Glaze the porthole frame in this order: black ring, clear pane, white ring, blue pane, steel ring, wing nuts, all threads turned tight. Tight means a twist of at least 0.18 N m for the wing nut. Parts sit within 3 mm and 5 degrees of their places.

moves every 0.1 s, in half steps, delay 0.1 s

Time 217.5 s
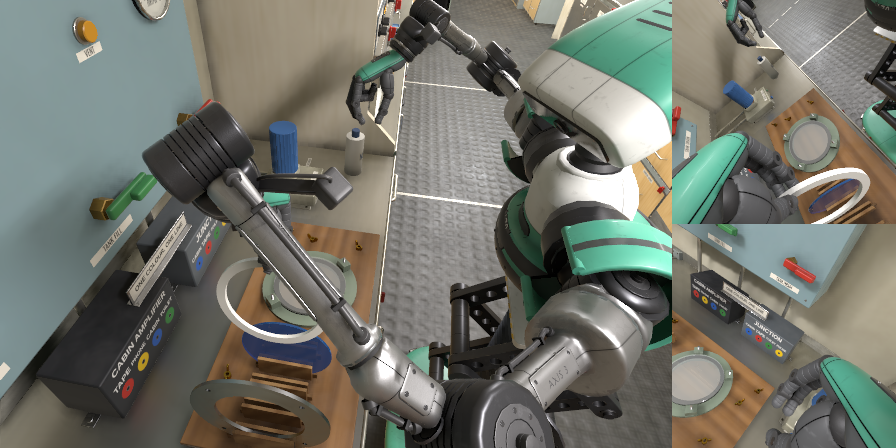C542 R524597447501597475400500496020t515529625i524564625m506564626r490541566l478539559e605591510 L485590338498599489484489402000t515460624i524446625m506446625r490458556l478459551e534586287

L522528634471500506500
L521548628471500506500
L520570619473500505500
L518586611473500505500e475504578
L516592605474500504500e477506586
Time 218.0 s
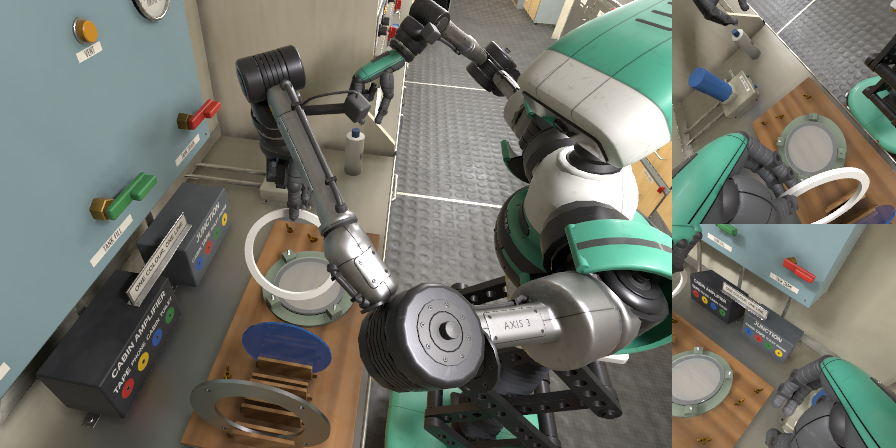C542 R524597447501597475400500496020t515529625i524564625m506564626r490541566l478539559e605591510 L490598371494593463485462409000t515460624i524446625m506446625r490457556l478459551e524583308

L517594602475500506500e482510590
L517594590477500505500
L512594570481500504500
L507588543489500502500
L502576520497500502500
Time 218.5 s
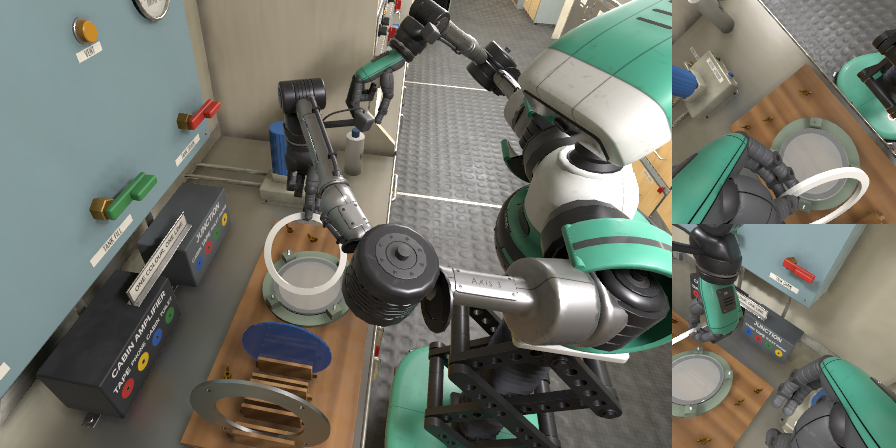C542 R524597447501597475400500496020t515529625i524564625m506564626r490541566l478539559e605591510 L494623397491581442487441420000t515460624i524446625m506446625r490457556l478459551e520586329

L501552506
L500524500
hold
hold
hold
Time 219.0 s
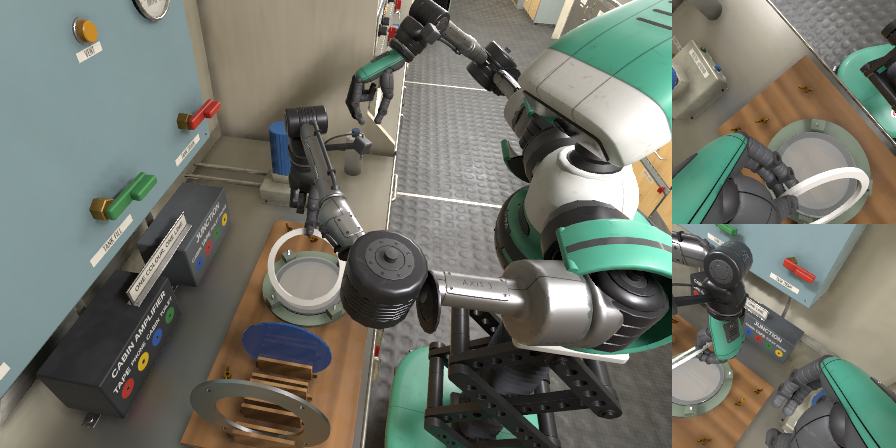C542 R523597447501597475400500496020t515529625i524564625m506564626r490541566l478539559e605591510 L494635399490580441487440421000t515460624i524446625m506446625r490457556l478459551e519591331

L503508498500502500500
L503516498500504500500
L503520498
L503514501
L503508501
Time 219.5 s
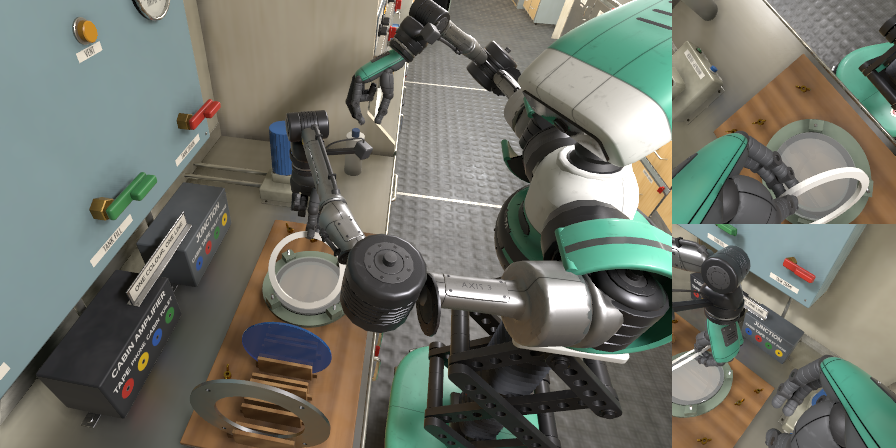C542 R523597447501597475400500496020t515529625i524564625m506564626r490541566l478539559e605591510 L495637399489580441486440421000t515460624i524446625m506446625r490457556l478459551e519593331

hold
L500500500
hold
hold
L501506506t502479491i497512495m499512494
L503512512t500501500i500501500m500501500e500498512
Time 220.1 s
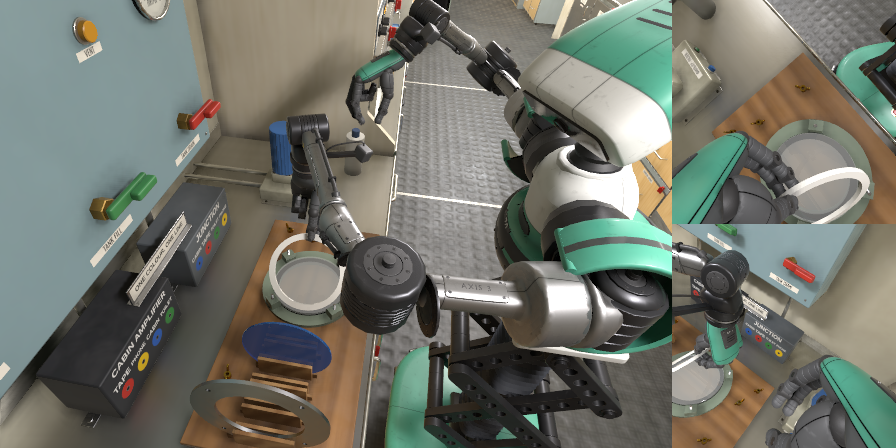C542 R523597447501597475400500496020t515529625i524564625m506564626r490541566l478539559e605591510 L495638399489580441486440421000t515460624i524446625m506446626r490457556l478459551e519593331

L504520519497498499500i500499500m500499500
L504524521t500501500i500498500m501499500
L505530523t500501499i500498499m500498499
L504532521500498500500t500502500i500498500m500498499
L504534519t500509500i500492499m500491499r500500503l500501502
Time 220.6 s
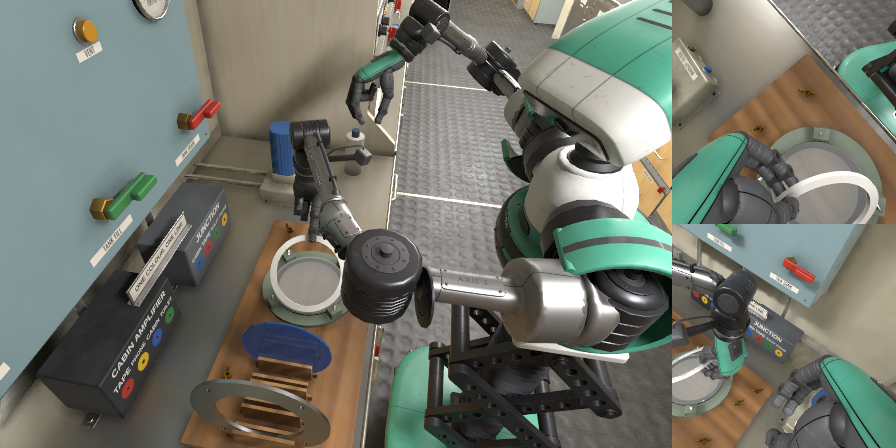C542 R523597447501597475400500496020t515529625i524564625m506564626r490541566l478539559e605591510 L496645404490579440486439422005t515463624i525443625m506443626r490457556l478459551e519595335

L502534515t500513501i499487500m500487500r500501504l500502505
L503534512t500516500i499484500m500484500r500503504l500501504
L502532511t500513500i499487500m500487500r500501505
L501530506i500493500l501500502
L501528502r500500504
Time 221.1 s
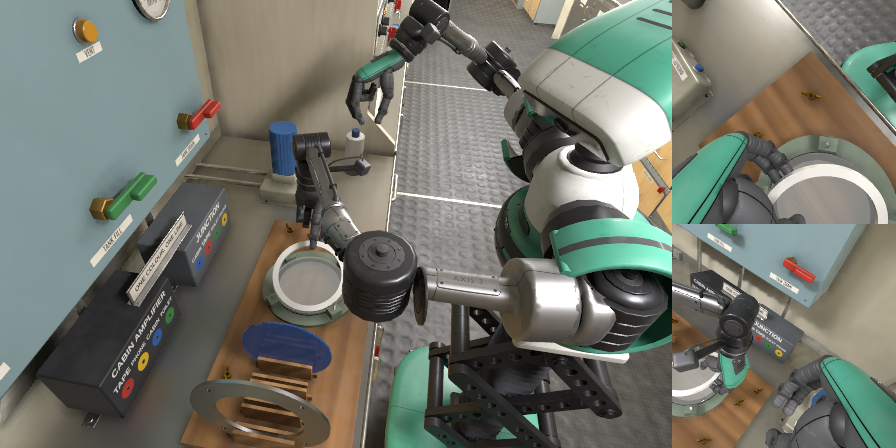C542 R523597447501597475400500496020t515529625i524564625m506564626r490541566l478539559e605591510 L496653408491579439487439422042t515481624i523424625m506424625r490460562l478460556e520599339

L501524497503500501500r500500502l500500502
L499524491506500499500r500500502l500500502
L498522489509500499500
L499520491509500499500
L499516494509500499500e498504480
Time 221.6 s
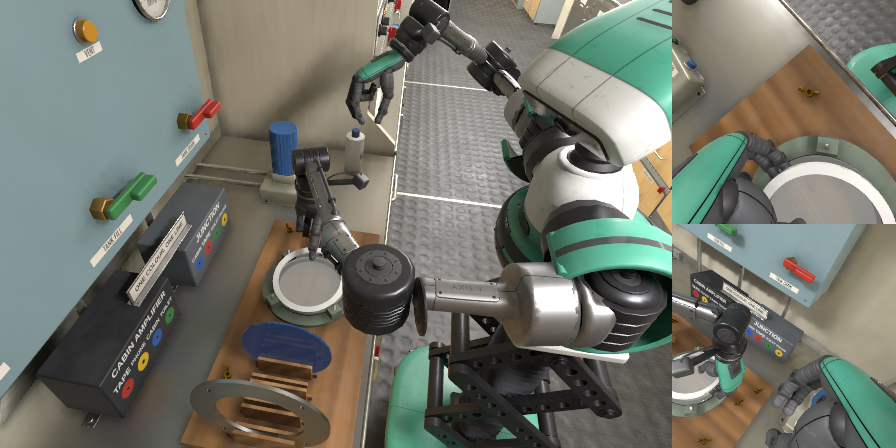C542 R523597447501597475400500496020t515529625i524564625m506564626r490541566l478539559e605591510 L496660407491582443487442420046t515484624i524423625m506422625r490459566l478460559e519602337

L500514496508500498500m501500500l501501501
L499510503509500499500
L502508508509500499500
L503506512509500499500
L503506512508500498500
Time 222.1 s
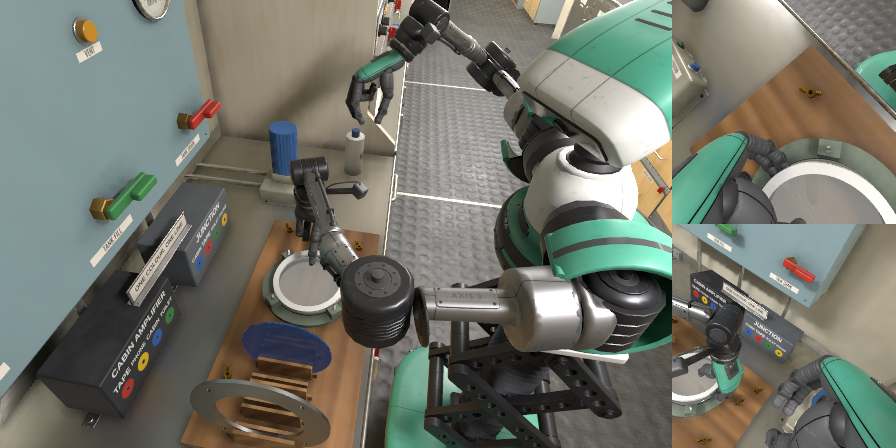C542 R523597447501597475400500496020t515529625i524564625m506564626r490541566l478539559e605591510 L497663407492586449486448416046t515484624i524423625m507422625r490459566l479461560e519604333

L503506512508500498500
L502508511508500498500
L503508512509500499500
L503502512509500499500
L503482512
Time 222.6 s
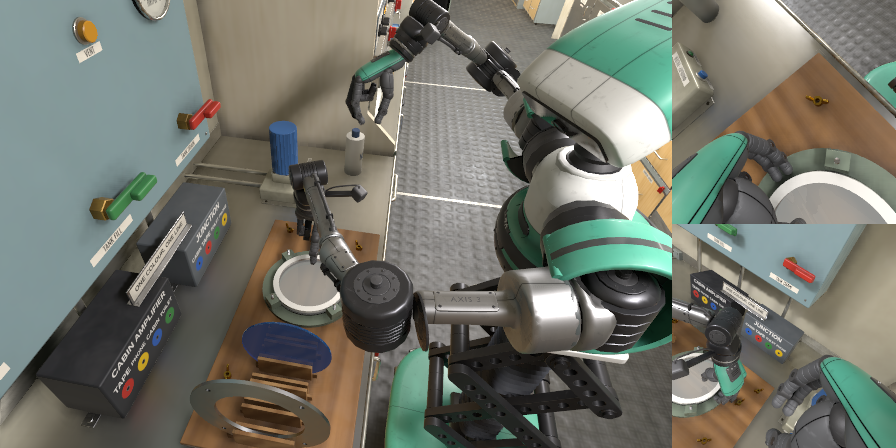C542 R523597447501597475400500496020t515529625i524564625m506564626r490541566l478539559e605591510 L497665411493589455485455412046t515484624i524423625m507422625r490459566l479461560e519606332

L501466509
L501470506
hold
hold
hold
L500470496502500499500t500495500i500505500m500506500
